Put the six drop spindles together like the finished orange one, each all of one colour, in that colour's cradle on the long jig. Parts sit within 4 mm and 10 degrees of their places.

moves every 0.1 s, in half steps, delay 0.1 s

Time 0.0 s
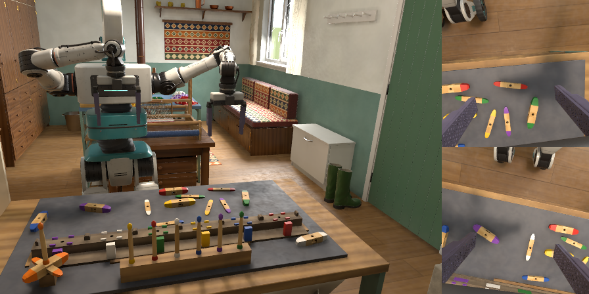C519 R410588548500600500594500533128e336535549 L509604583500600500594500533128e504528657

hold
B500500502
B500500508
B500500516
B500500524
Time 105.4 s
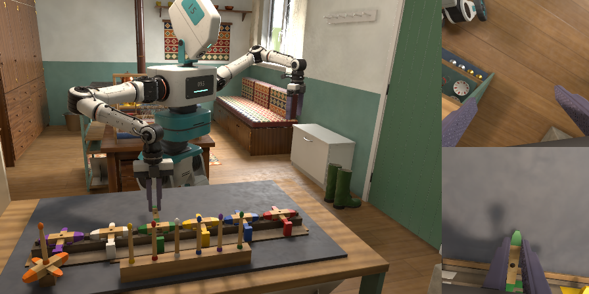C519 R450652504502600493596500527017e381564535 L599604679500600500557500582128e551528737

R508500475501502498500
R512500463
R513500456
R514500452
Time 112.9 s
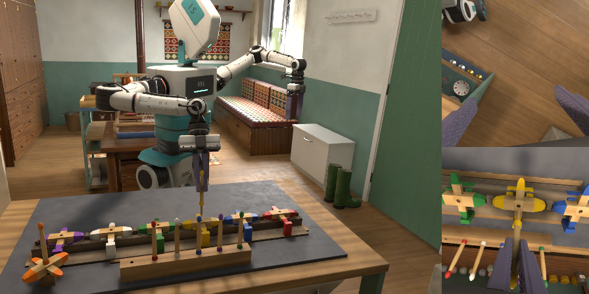C519 R491622483510587451598500520011e410559524 L599604679500600500557500582128e551528737

hold
R500510497
R501520496
R501528498
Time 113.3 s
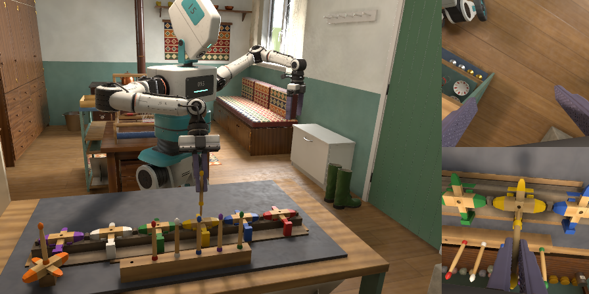C519 R491623483510587451598500520011e410560524 L599604679500600500557500582128e551528737

R500532500
R500538500e503504500
R500544500501500498500e503502500
R500538500
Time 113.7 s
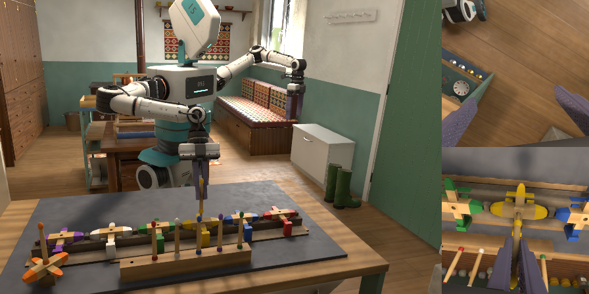C519 R491631482510587451598500520011e411561524 L599604679500600500557500582128e551528737

R500528500
R502514501
R502504501
hold
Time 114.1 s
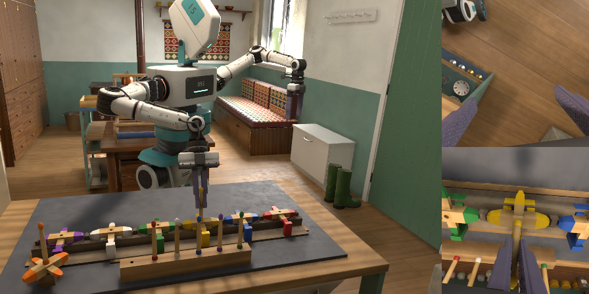C519 R491637482510587451598500520011e411562524 L599604679500600500557500582128e551528737

hold
R500502500500500500527
hold
hold
R500500500
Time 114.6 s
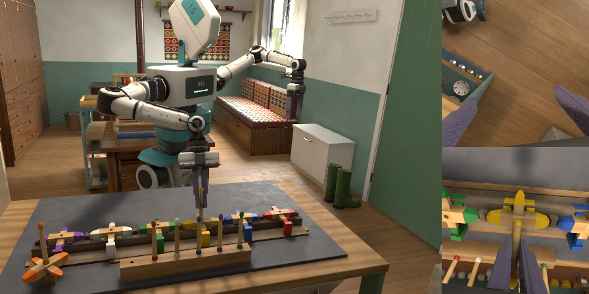C519 R491637482510587451598500520021e411562524 L599604679500600500557500582128e551528737

hold
hold
R502498491
R505498481
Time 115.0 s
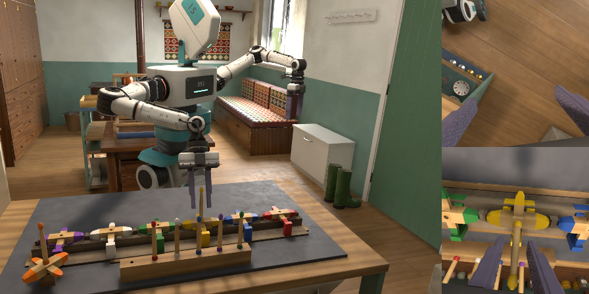C519 R491637483510587451598500520038e411562524 L599604679500600500557500582128e551528737

R509498461
R513496435
R510494422500498500500
R499496423500496500500
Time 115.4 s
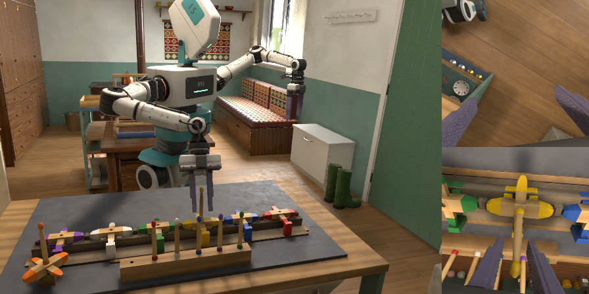C519 R493636474510587451598500520038e414562523 L599604679500600500557500582128e551528737

R485500430498492499500
R476504441498490499500
R479506451497492500500
R492506462
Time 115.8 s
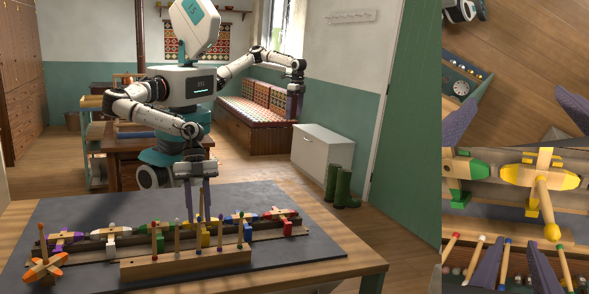C519 R491636459513587452597500525038e415563523 L599604679500600500557500582128e551528737

R502504476500498500500
hold
hold
hold
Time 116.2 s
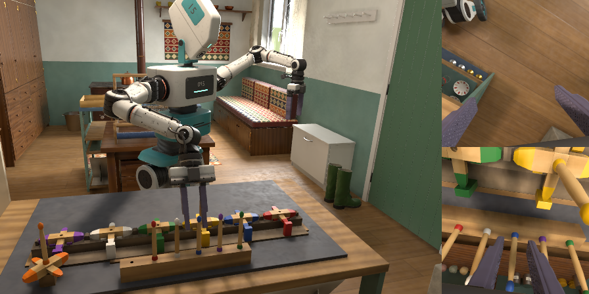C519 R490637453514587452596500527038e417564523 L599604679500600500557500582128e551528737

R502502491
R505504478
R510508466e531498497
R512510461
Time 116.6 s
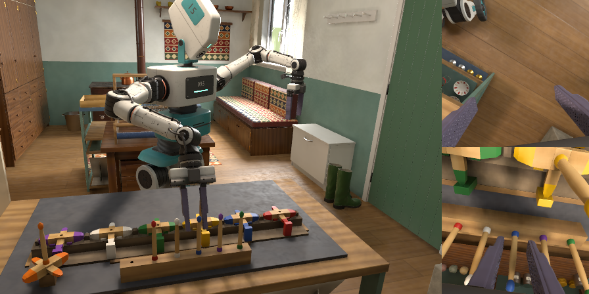C519 R490638450514587452596500527038e421564522 L599604679500600500557500582128e551528737

R511506465
R508506475
R503502487
hold
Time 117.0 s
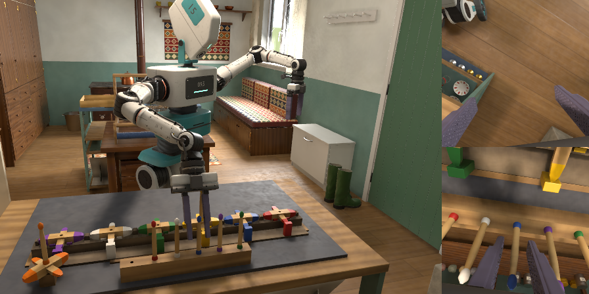C519 R492639443514587452596500527038e426565522 L599604679500600500557500582128e551528737

hold
R500500500500500500462
hold
hold
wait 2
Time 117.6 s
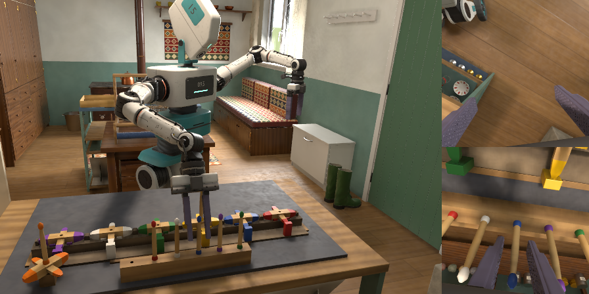C519 R493639443514587452596500527030e427565522 L599604679500600500557500582128e551528737

hold
hold
hold
R500492500
R500474500
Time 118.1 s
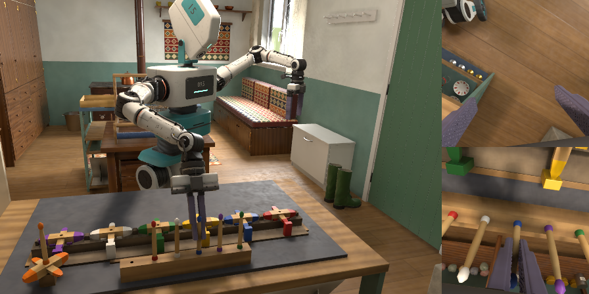C519 R493639443514587452596500527010e427565522 L599604679500600500557500582128e551528737

R500452500
R500432500
R497430510
R493440528
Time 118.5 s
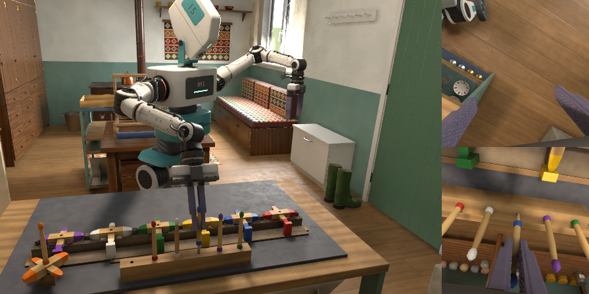C519 R492630443514587452596500527010e425562522 L599604679500600500557500582128e551528737

R492458553
R499472580
R526484584e486486501
R567494572e538482498
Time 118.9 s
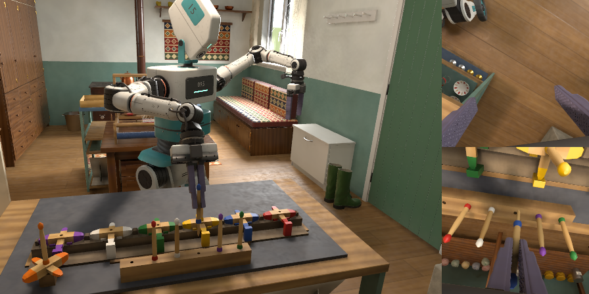C519 R491620454514586452596500527010e416559523 L599604679500600500557500582128e551528737

R603500560
R619502550
R615502552
R600504558
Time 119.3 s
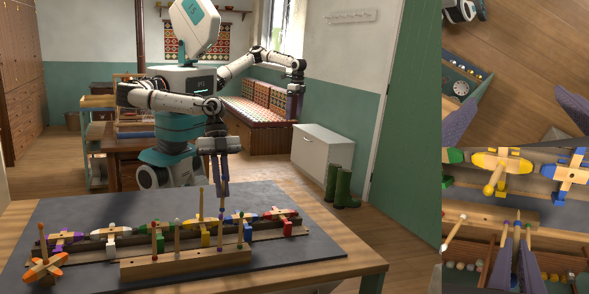C519 R511619468513587452596500527010e431556523 L599604679500600500557500582128e551528737

R569510571498500499500
R526516584e513494503
R497516581
R487510559
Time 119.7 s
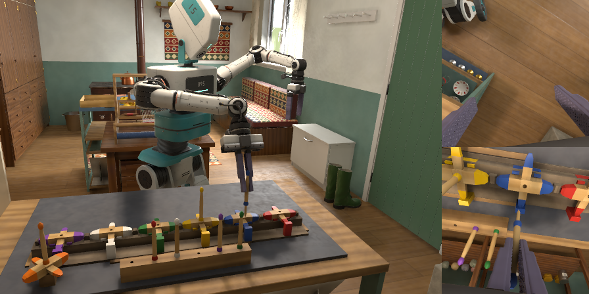C519 R526621483513586451596500527010e443556525 L599604679500600500557500582128e551528737

R489508535
hold
hold
R500500500
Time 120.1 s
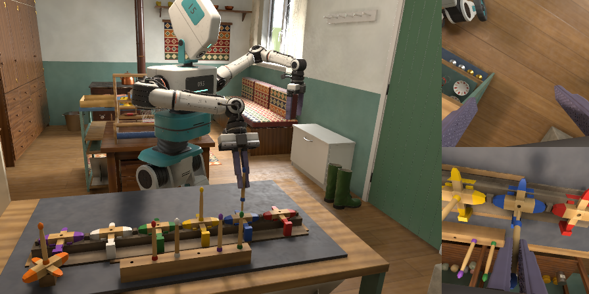C519 R525622492514586452596500527010e440556524 L599604679500600500557500582128e551528737

hold
R500506500
R500516500
R501524498
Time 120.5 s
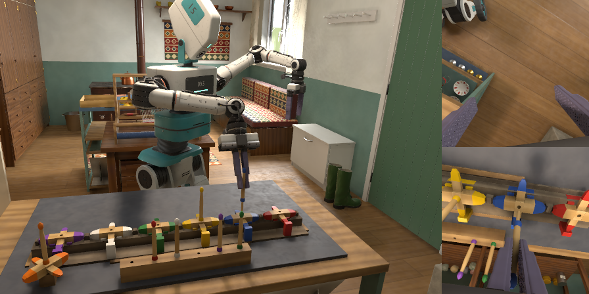C519 R524623492514587452596500527010e441556524 L599604679500600500557500582128e551528737

R501530498
R500536500
R500542500
R500540500
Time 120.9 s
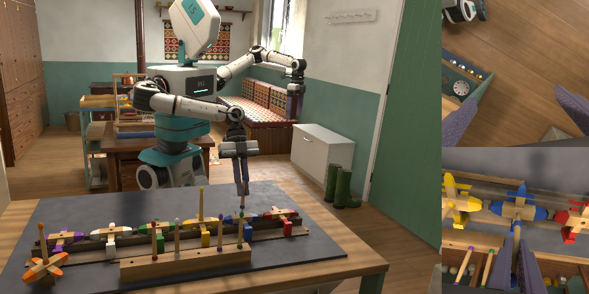C519 R525631492514587452596500527010e441559524 L599604679500600500557500582128e551528737

R498532499
R500522500
hold
hold
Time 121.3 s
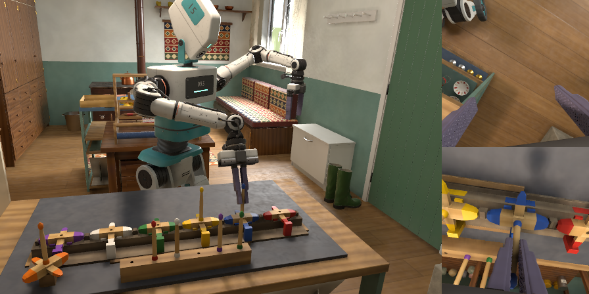C519 R525637492514586452596500527010e442562524 L599604679500600500557500582128e551528737

hold
R500502500502500501528
hold
R499502502500500500500
hold
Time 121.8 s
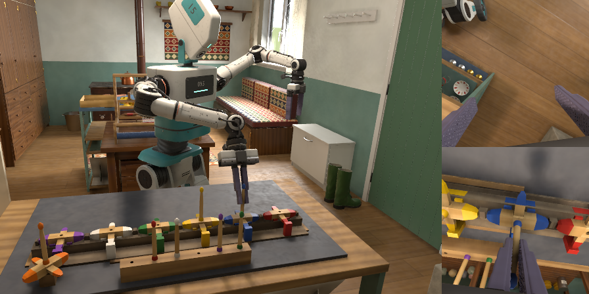C519 R525637492513587452596500527010e442562524 L599604679500600500557500582128e551528737

hold
hold
R502498491
R506496477
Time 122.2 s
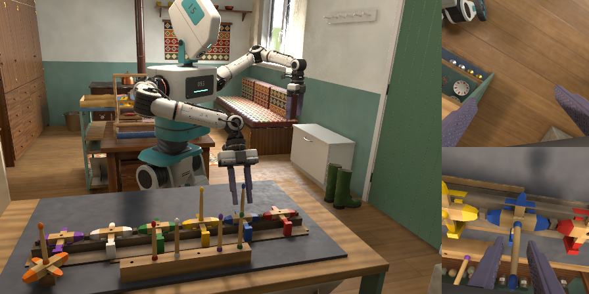C519 R525637492513587452596500527038e442562524 L599604679500600500557500582128e551528737

R514496455e515498504
R521494429e528496507
R511494418
R489498426
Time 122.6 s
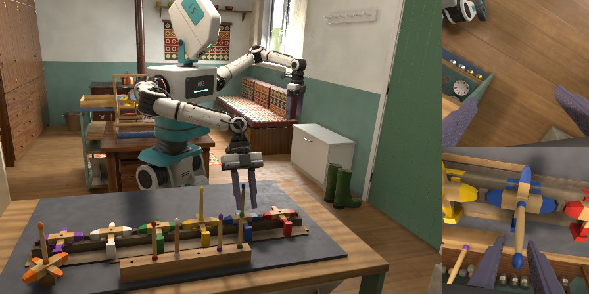C519 R528636480513587452596500527038e446562525 L599604679500600500557500582128e551528737

R465502436
R448504441
R457506448
R481506458
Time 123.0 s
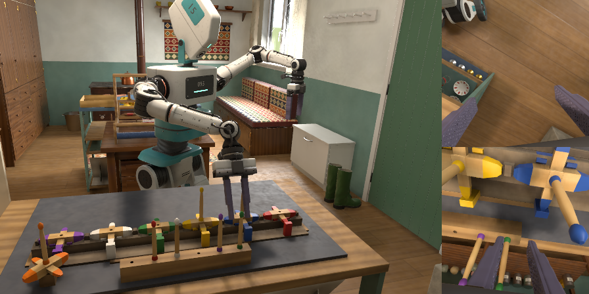C519 R519636466513587452596500527038e442563524 L599604679500600500557500582128e551528737

R497504472
hold
hold
R500498500
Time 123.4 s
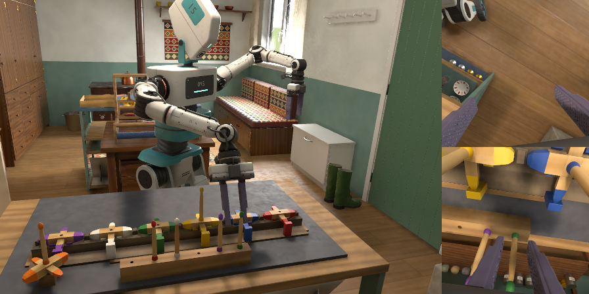C519 R518637461513587452596500527038e442565525 L599604679500600500557500582128e551528737

hold
R502502494
R504504485
R509508474
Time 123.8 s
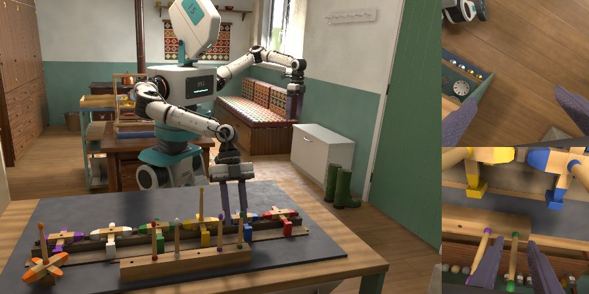C519 R519637460513587452596500527038e443565525 L599604679500600500557500582128e551528737

R512510463
R512510461
R510506469
R505504481
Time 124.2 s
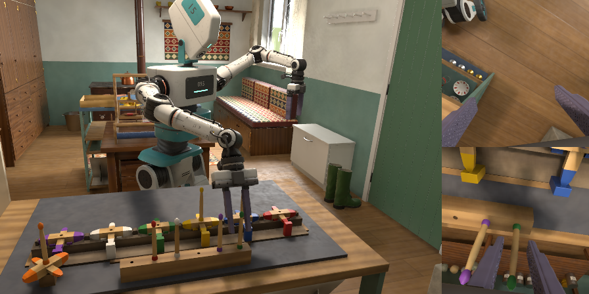C519 R521639453513587452596500527038e450568527 L599604679500600500557500582128e551528737

hold
hold
hold
R498500499498500499462
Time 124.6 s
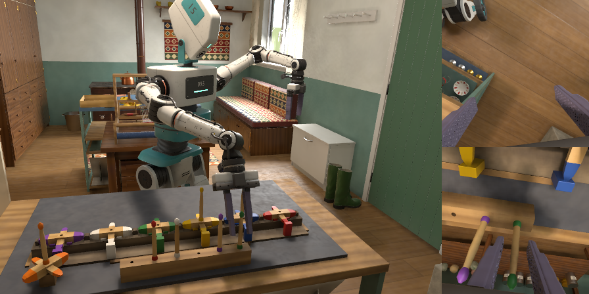C519 R521640451513587452596500527038e453569528 L599604679500600500557500582128e551528737

hold
R500500500500500500500
hold
hold
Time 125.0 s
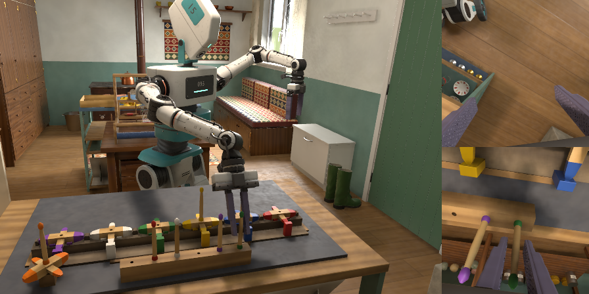C519 R521640451514586452596500527016e453569528 L599604679500600500557500582128e551528737

hold
R500490500
R500474500
R500452500e493472496
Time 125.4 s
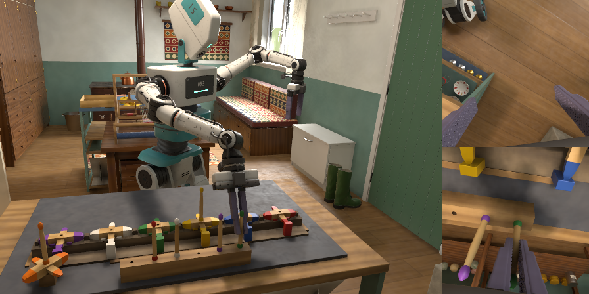C519 R521637451514586452596500527010e452567528 L599604679500600500557500582128e551528737

R500434500e494462495
R497432510
R493446528
R480464546
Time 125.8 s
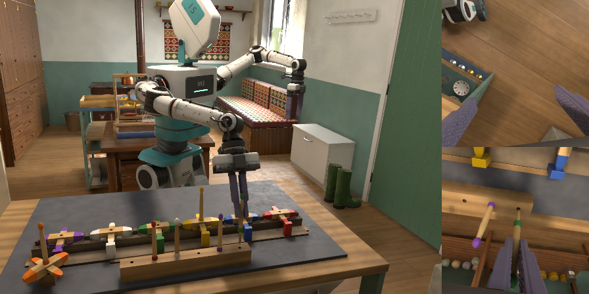C519 R521624454514586452596500527010e448560526 L599604679500600500557500582128e551528737

R465484567
R442498561502498501500
R413502529502494501500
R390502497503492500500e386498496
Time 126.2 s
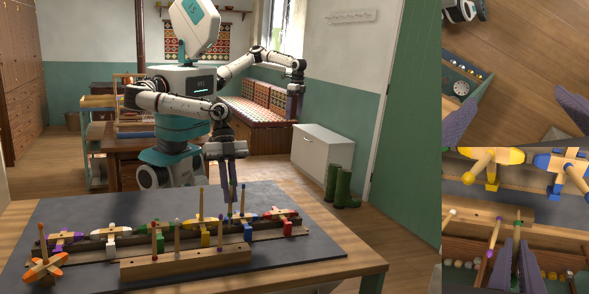C519 R508621465515586451596500529010e428558523 L599604679500600500557500582128e551528737

R376502480503490500500
R371502473502490501500
R371502470500490500500
R378502481500492500500
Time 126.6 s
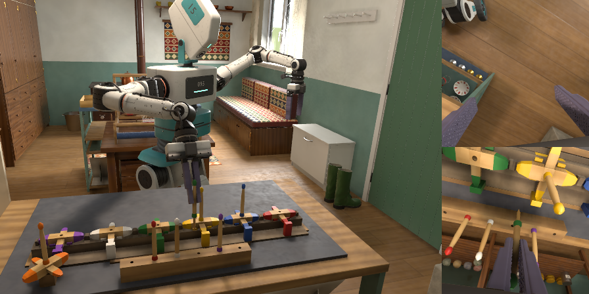C519 R484621461518586453593500536010e408559524 L599604679500600500557500582128e551528737

R390502494500494500500
R414502522500494503500
R440504559
R462504570
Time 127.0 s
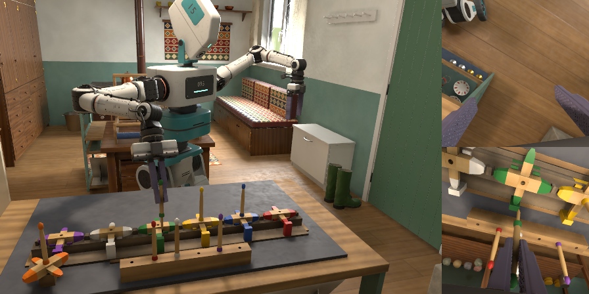C519 R461622465520586454591500540010e383563534 L599604679500600500557500582128e551528737

R479502556
R490502534
R497502513
R500502503
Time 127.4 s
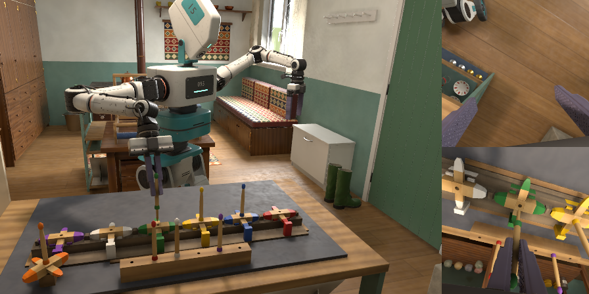C519 R458622473520587454592501540010e378564538 L599604679500600500557500582128e551528737

hold
hold
R500510500498500499500
R501520498
R501528498
